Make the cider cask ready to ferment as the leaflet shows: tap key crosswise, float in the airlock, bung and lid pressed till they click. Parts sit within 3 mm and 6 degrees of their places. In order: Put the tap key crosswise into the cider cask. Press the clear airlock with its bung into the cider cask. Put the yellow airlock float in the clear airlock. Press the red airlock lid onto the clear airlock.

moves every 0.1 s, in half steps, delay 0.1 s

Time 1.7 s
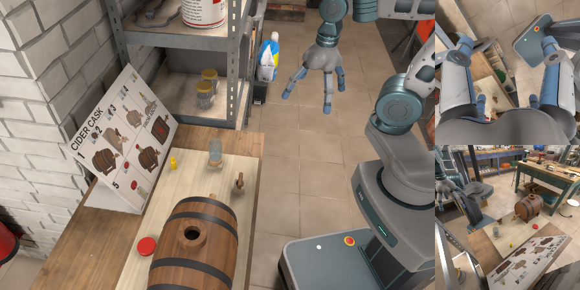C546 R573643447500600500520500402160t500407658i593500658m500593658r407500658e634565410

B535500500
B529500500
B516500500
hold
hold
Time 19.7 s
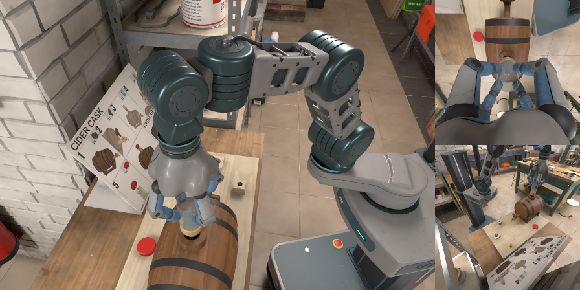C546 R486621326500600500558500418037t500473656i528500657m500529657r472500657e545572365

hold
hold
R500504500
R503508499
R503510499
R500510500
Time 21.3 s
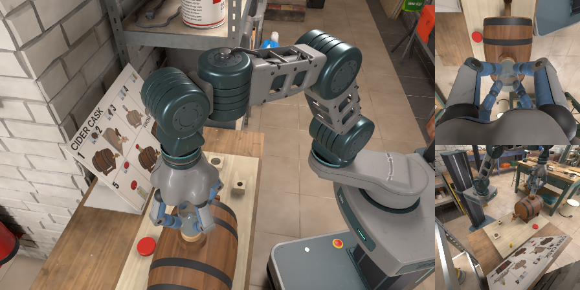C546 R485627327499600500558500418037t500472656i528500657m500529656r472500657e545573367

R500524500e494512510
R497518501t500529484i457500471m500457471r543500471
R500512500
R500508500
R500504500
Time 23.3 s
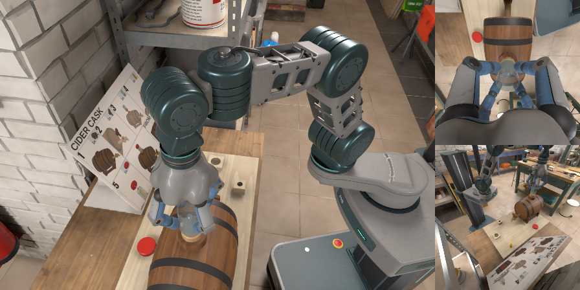C546 R485626327500600500558500418045t500468656i532500657m500533657r468500657e546570365

R497450508i506500500m500505500
R493448519
R483458549
R476476575
R473504594
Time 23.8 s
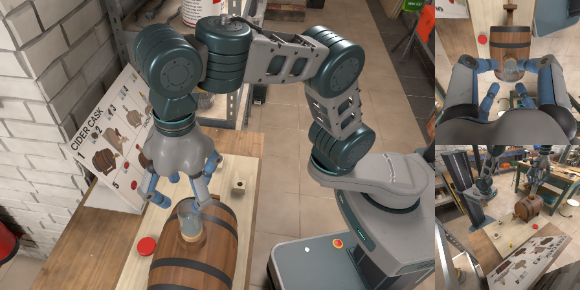C546 R483615334500600500558500418058t500461657i539500657m500539657r461500657e545570365

R473528599
R475546595
R476556594
R478562590
R478566588
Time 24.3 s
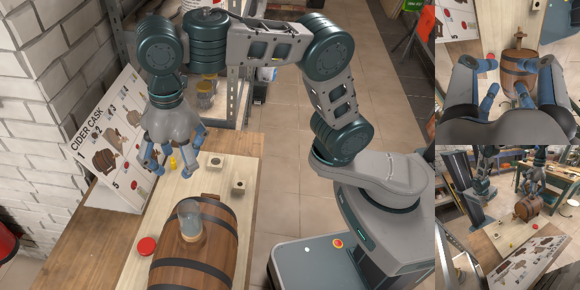C546 R476625359500600500558500418058t500461657i539500657m500538657r461500657e545570378

R480572584
R479574581
R480574580
R480574580
R478576579
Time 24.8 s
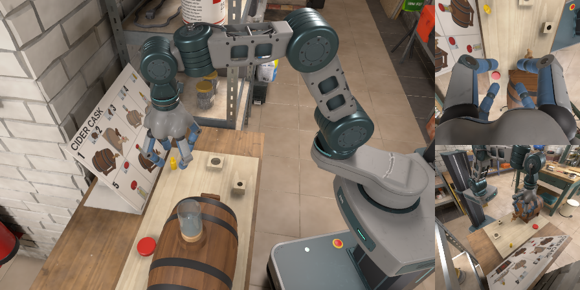C546 R471644381500600499558499418058t500461657i539500657m500539657r461500657e542572389

R478576579
R480578577
R480578577
R478578576
R477576573
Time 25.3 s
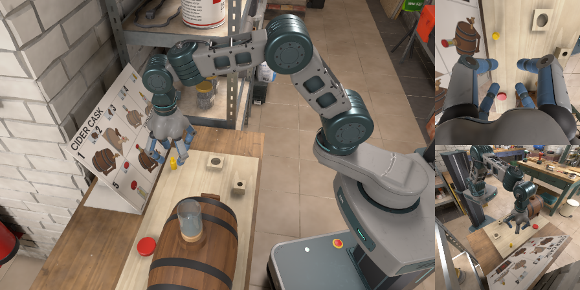C546 R465665402501600499558499418058t500461657i539500657m500539657r461500657e535579398

R479568567
R482556558
R487540539
R491526525
R494514513
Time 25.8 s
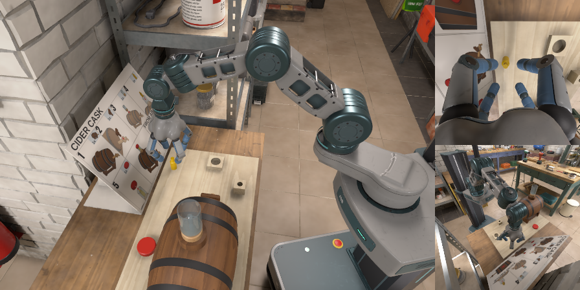C546 R461680417500600499558499418058t500461657i539500657m500539657r461500657e527589406

R497508508
R497504505
hold
hold
hold
R501516498t500505500i495500500m500495500r505500500
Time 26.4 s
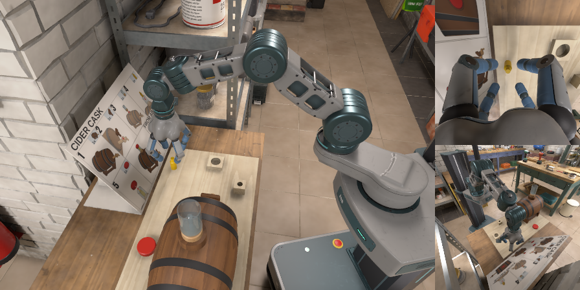C546 R460682419500600500558500418058t500461657i539500657m500539657r461500657e526591407

R500532500t500501500i499500500m500499500r501500500
R500536500t500504499i494500499m500494499r507500499
R500528500t500505500i496500500m500496500r504500500
Rt500504501m500497501
R500504500t500503501i497500501m500497501r503500501
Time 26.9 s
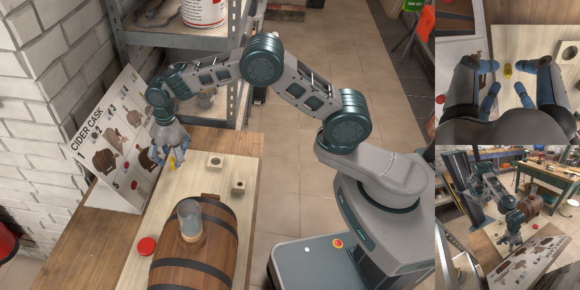C546 R460689419500600500558500418048t500466657i534500657m500534656r466500657e524593408

Rt500504500i497500500m500496500r504500500
Ri496500500m500496500r504500500
Rt500504498i495500498m500495498r505500498
Rt500505500i496500500m500496500r504500500
Ri497500501m500496501r503500501
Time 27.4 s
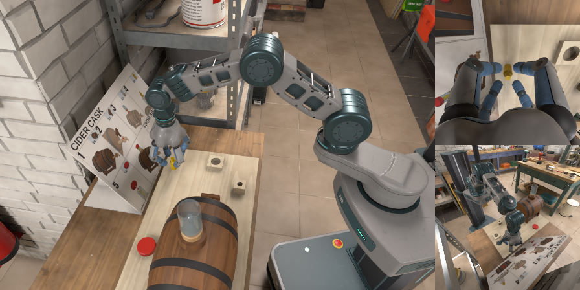C546 R460689419500600500558500418036t500473657i528500656m500528656r472500656e524594408

Rt500503501i498500501r502500501
Rt500504500i496500500m500496500r504500500
Rt500505500i495500500m500495500r505500500
Rt500505500m500495500r505500500
Rt500505500i496500500m500495500r505500500
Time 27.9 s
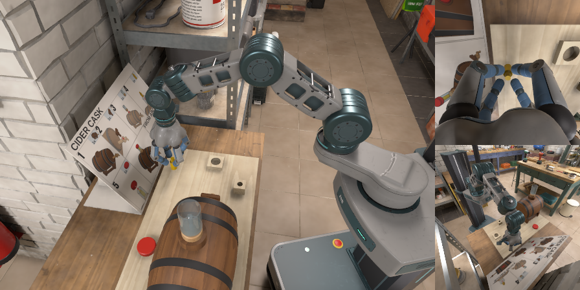C546 R460689419500600500558500418023t500480657i523500657m500522658r477500657e524594408

Rt500505500i495500500m500495500r505500500
Rt500505500i495500500m500495500r505500500
Rt500505500i495500500m500495500r505500500
Rt500505500i495500500m500495500r505500500
Rt500501500i495500500m500499500r505500500
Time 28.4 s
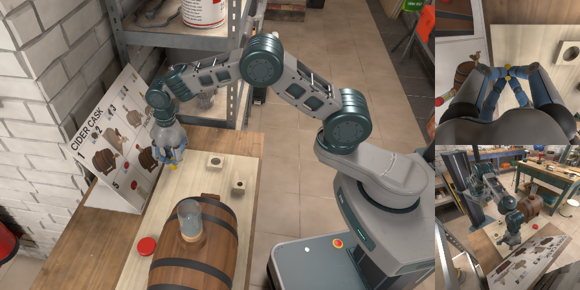C546 R460689419500600500558500418009t500487658i516500657m500515658r485500657e524594408

Ri495500500r505500500
Rt500504498i497500498m500494497r504500498
Rt500509495i491500494m500487493r510500494
Rt500513493i484500490m500481490r516500490
Rt500513493i482500490m500480489r518500489
Rr517500490
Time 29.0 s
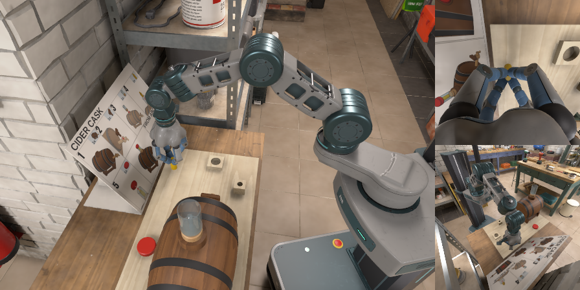C546 R460689419500600500558500418006t500489657i513500657m500514658r488500657e524594408

hold
hold
R501482498
R502460494
R505438477
R510424459
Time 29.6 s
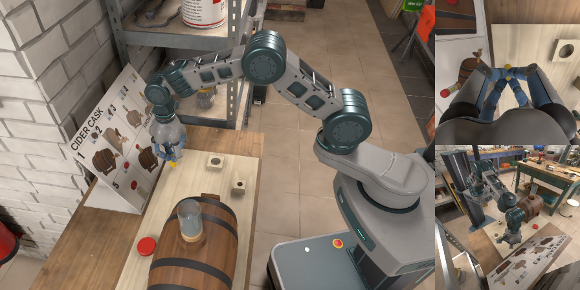C546 R460684418500600500558500418006t500489657i513500657m500514657r488500657e526592407

R515418443
R517420435
R518422431e531468470
R517422428
R518424426
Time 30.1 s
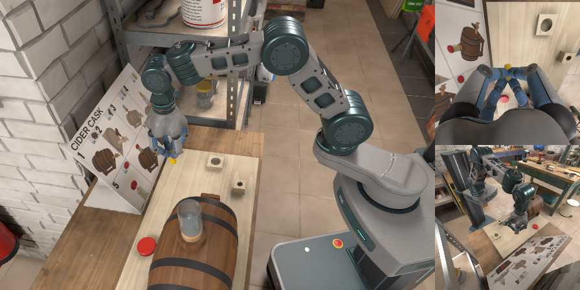C546 R464663401499600500558500418006t500489657i513500657m500514657r488500657e534581399

R519426425
R519428425499500497500
R519428425
R519428422
R519430422
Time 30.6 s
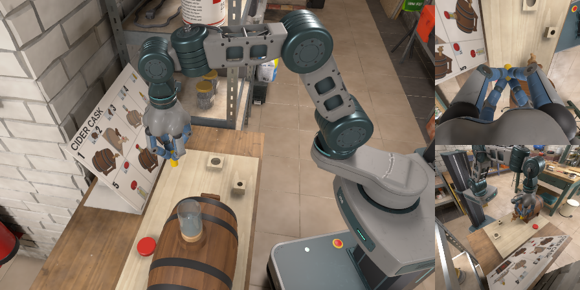C546 R469643382500600500558500418006t500489657i513500657m500514657r488500657e541574390

R520430423
R519434425
R516446437501500498500e505490458
R513460449e506488449
R513468456e506490449
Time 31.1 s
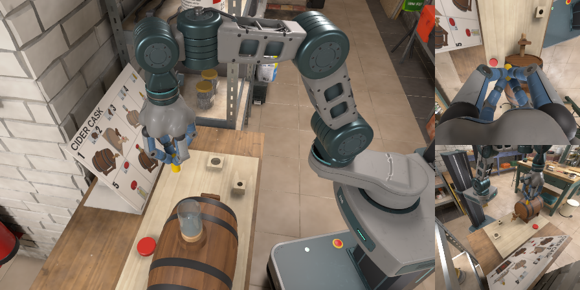C546 R474626363500600500558500418006t500489657i513500657m500514657r488500657e544570380

R514462452498500499500e505496458
R518450438
R522446424498500499500
R524448413
R525458412
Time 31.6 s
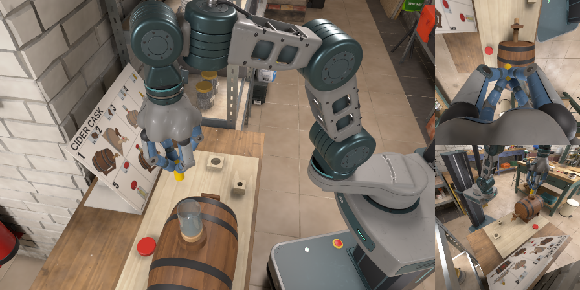C546 R479613346501600499557499418006t500489657i513500657m500514657r488500657e545569369

R524476421
R521492433
R517500451
R510504469
R506504483
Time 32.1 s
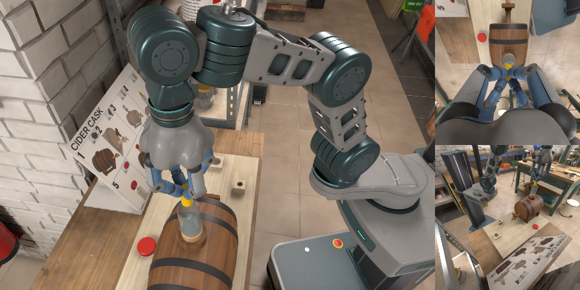C546 R485609329501600499557499418006t500489657i513500657m500514657r488500657e545570358

R503502492
R500500496
hold
hold
Rt500511494r518500489
hold
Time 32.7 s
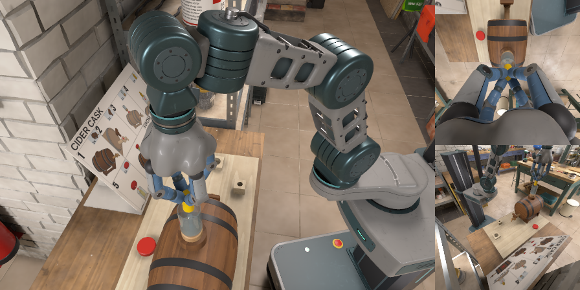C546 R485610327501600499558499418006t500489657i513500657m500514657r488500657e545570357

hold
R501514498502500501500
R501528498
R500534500502500501500
R499534502
R500532500
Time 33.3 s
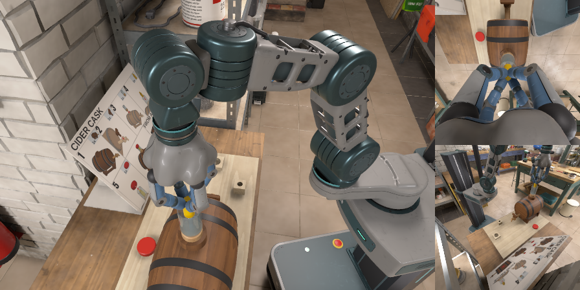C546 R485615327500600500557500418006t500489657i513500657m500514657r488500657e547569358

R501526498
R500514500
hold
hold
hold
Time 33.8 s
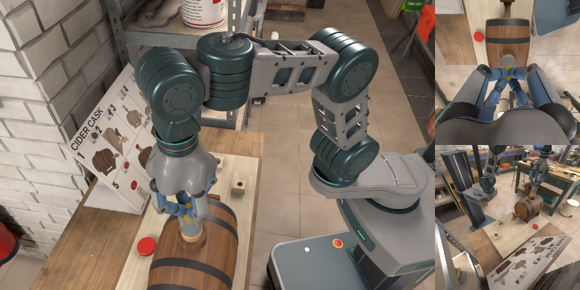C546 R485620326500600500557500418006t500489657i513500657m500514657r488500657e548569359

Rt500506497i491500495m500490495r509500495
R500498500t500499500i501500500m500499500r501500500
Rt500498500i502500500m500502500r498500500
R500496500t500496500i504500500m500504500r496500500
Rt500489499i510500499m500510499r490500499
R499496502t500478500i522500500m500522499r478500500
R495488504t500470500i530500500m500533499r469500500
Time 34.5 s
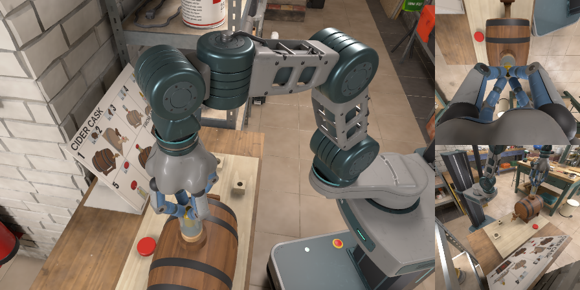C546 R485619326500600500557500418016t500483657i518500657m500518657r483500657e548569359

R487482509i522500500m500525499r475500500
R467484519t500488500m500513500r486500500
R445492531m500503500
R425510540i502500500
R417530545
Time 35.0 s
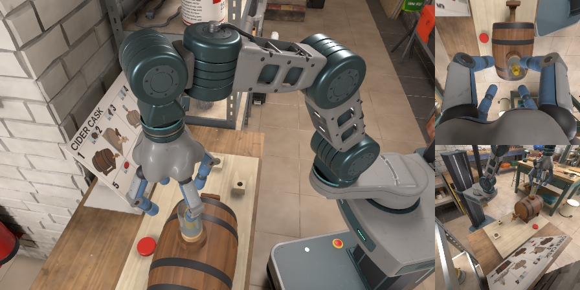C546 R478616330500600500557500418076t500453657i546500657m500548657r453500657e541572358

R419550541
R427564537
R435576532
R442586527
R450592523
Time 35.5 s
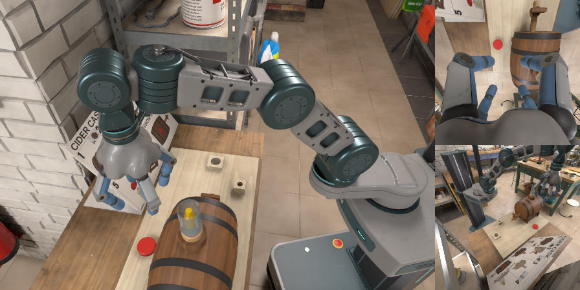C546 R459629340501600500557499418076t500453657i547500657m500548657r453500658e525583359

R458596518
R463598514
R468602513
R475604510
R480604509
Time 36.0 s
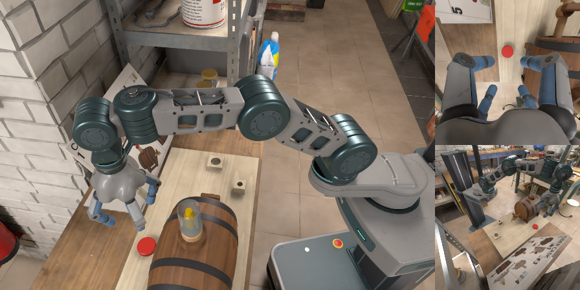C546 R448655345501600500557500418076t500453657i547500657m500548657r453500658e517592361

R485604505
R491602504
R497590501
R503576499
R506554499
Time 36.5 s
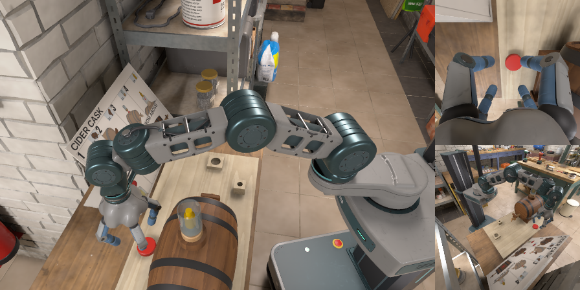C546 R444681347501600500557500418076t500453657i547500657m500548657r453500658e513601362

R504534500
R504520500
R504510500
R503504499
R501502498
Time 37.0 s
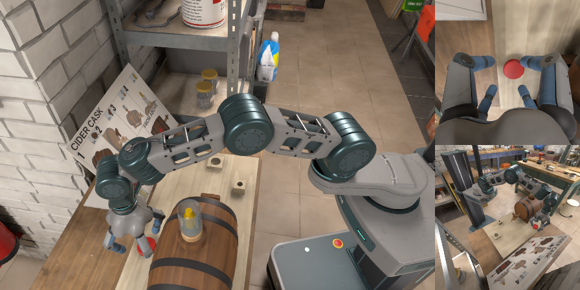C546 R445691347500600500557500418076t500453657i547500657m500548657r453500658e512603362

hold
hold
hold
R508516498
R514530497
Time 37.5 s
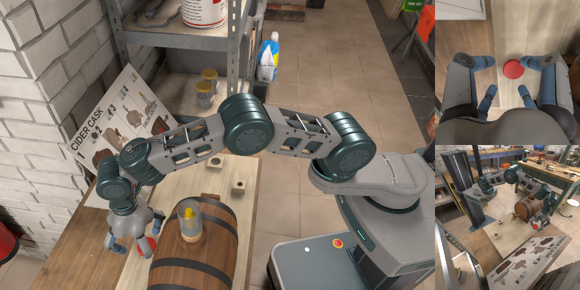C546 R446691347500600500557500418076t500453657i547500657m500548657r453500658e512602362

R511534498
R506528502
R502516501
R500504500
hold
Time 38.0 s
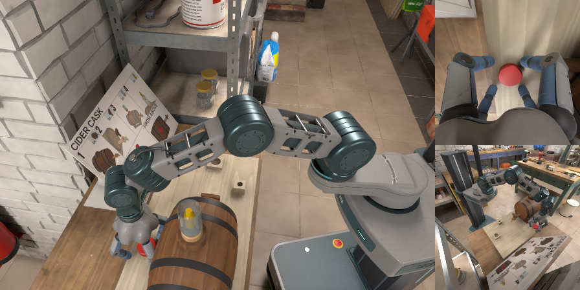C546 R448698346500600500557500418076t500453657i547500657m500548657r453500657e512603361

hold
Rt500505500i496500500m500496500r505500500
hold
Rt500505500i496500500m500496500
Rt500505500i496500500m500496500r505500500
Rt500505500i496500500m500496500r505500500
Rt500505500i496500500m500496500r505500500
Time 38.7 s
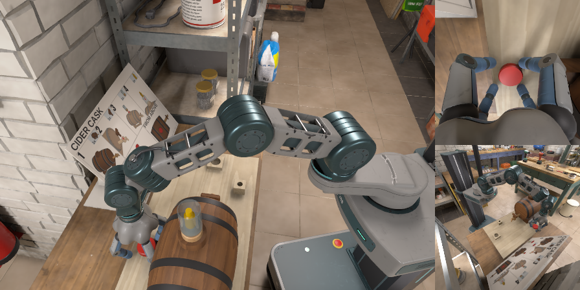C546 R447697346500600500557500418066t500458658i542500657m500543657r458500658e512603362

Rt500506500i496500501m500496501r505500500
Rt500506500i496500501m500496501r505500500
Rt500506500i496500500m500496500r505500500
Rt500506500i494500500m500495500r505500500
Rt500506500m500494500r505500500
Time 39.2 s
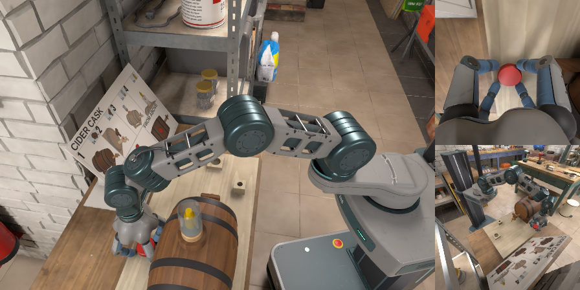C546 R448697346500600500557500418055t500464658i538500658m500538658r464500658e512603361

Rt500506500i495500500m500495500r505500500
Rt500507500i499500500m500499500r501500500
Rt500503499i497500499m500497499r503500499
Rt500514494i480500492m500480492r519500492
Rt500524488i465500482m500464482r535500482
Rt500530483i456500473m500455473r544500473
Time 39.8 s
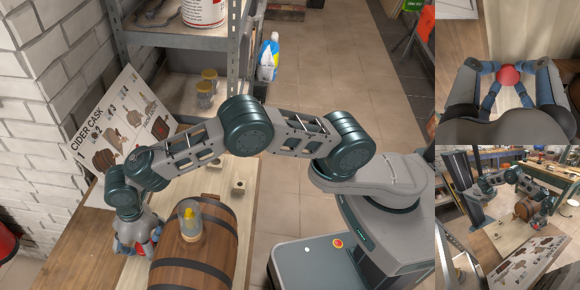C546 R447697347500600500557501418046t500469658i533500658m500534658r468500658e512603361

Rt500529484m500456474
hold
Rr542500474
Rt500528485
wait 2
R493486500
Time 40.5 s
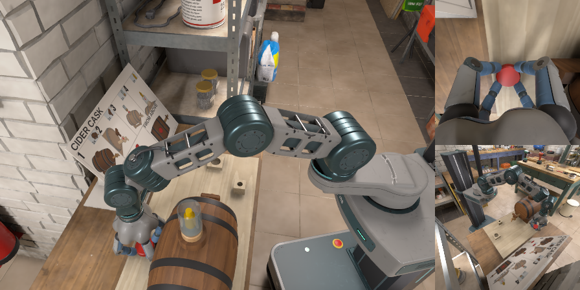C546 R447697346500600500557500418043t500470657i532500657m500533657r469500657e512603362

R486466500
R484438499
R492416495
R502402489
R511398486
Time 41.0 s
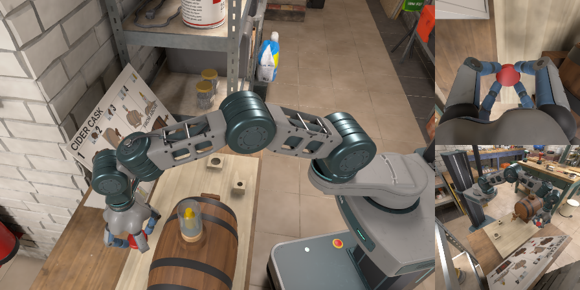C546 R445683346500600500557500418043t500470657i532500657m500533657r469500657e513601361

R517398485
R522398483
R526400481
R530400479
R533402478
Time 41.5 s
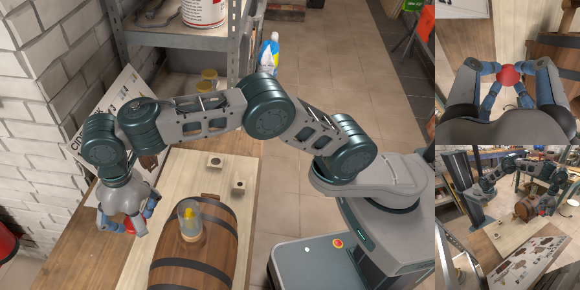C546 R450656341500600500557500418043t500470657i532500657m500533657r469500657e520590360

R534402479i457501474r542501474
R537404479i457501474r542501474
R543406477t500528486i457501474r542501474
R547410478i457501474r542501474
R552414474i457501474r542501474
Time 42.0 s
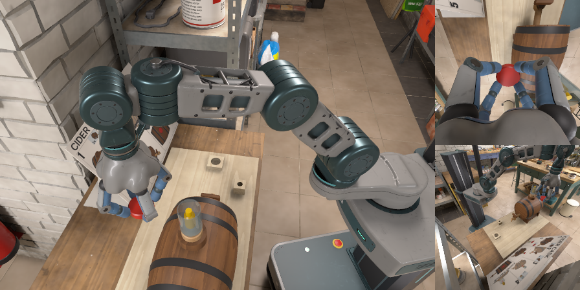C546 R460630335500600500557500418043t500470657i532500657m500533657r469500657e527582357

R563430471i457501474r543501474
R573448471i457502474r543502474
R574472476i457502474r543502474
R567494481i457502474r542502474e556466519
R549508486i457502474r542502474
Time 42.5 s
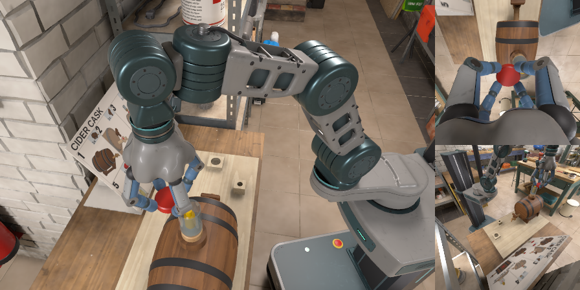C546 R478616328500600500557500418043t500470657i532500657m500533657r469500657e540572356

R533510493i457502474m500456473r542502473
R519508493i457502474r543502473
R509504496i457502474r542502473
R504502500i457502474r542502474
R503500499i457502474r542502473
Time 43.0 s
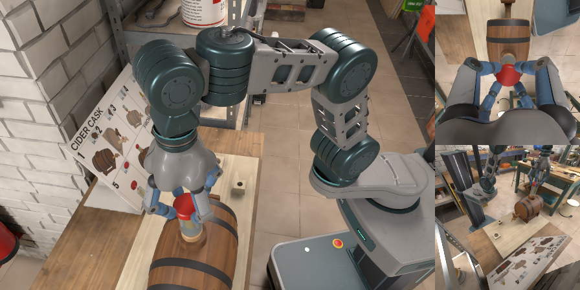C546 R485618327500600500557500418043t500470657i532500657m500533657r469500657e547569359

Ri457502474r542502473
Ri457502474r542502473
Rt500527486i457502474r542502473
Ri457502474r542502473
Ri457502473r542502473
R499504502i457502473r542502473
R501510503i457502473r542502473
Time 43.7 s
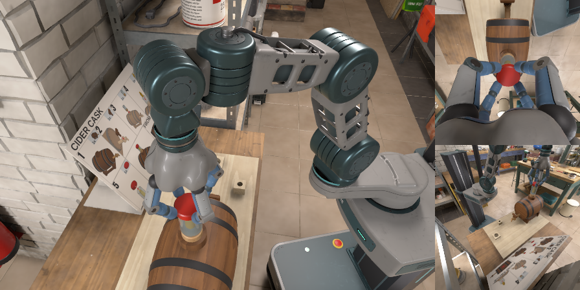C546 R485618326500600500557500418043t500470657i532500657m500533657r469500657e547568359

R502512501i457502473r542502473
R500510500i457503473r542503473
R500510500i457503473r542503473
R500512500i457503473r542503473
R500512500i457503473r542503473
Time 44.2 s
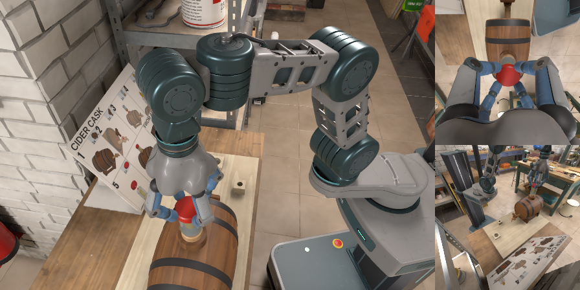C546 R485621327500600500557500418043t500470657i532500657m500533657r469500657e548568360

R500512500i457503473r542503473
R500516500i457503473r542503473
R500518500i457503474r542503473
R500512500i458503474r542503474
R498506499t500529484m500457474
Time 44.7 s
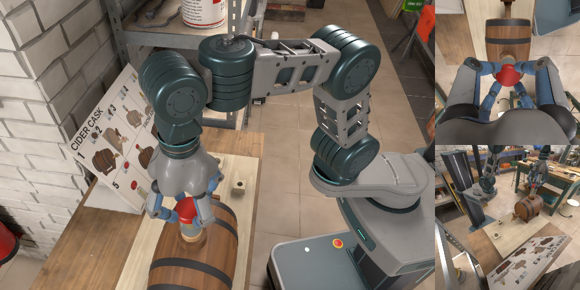C546 R485622327500600500557500418043t500470657i532500657m500533657r469500657e548568360

R498502499
R500500500
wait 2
Rt500517493i474500489m500474489r525500489
R501502498t500502499i498500499m500497499r502500499
Rt500498500i502500500m500502500r498500500
R500498500t500497500i504500500m500504500r496500500
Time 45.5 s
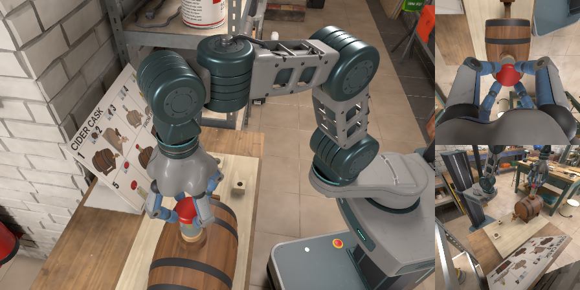C546 R485621327500600500557500418045t500469657i533500657m500534657r468500657e548568360

R500482500t500491500i509500500m500509500r492500500
R503462499t500489500i510500500m500510500r491500500
R511446502t500492500i506500500m500505500
R522442509t500497500i502500500m500501500r497500500
R548458518
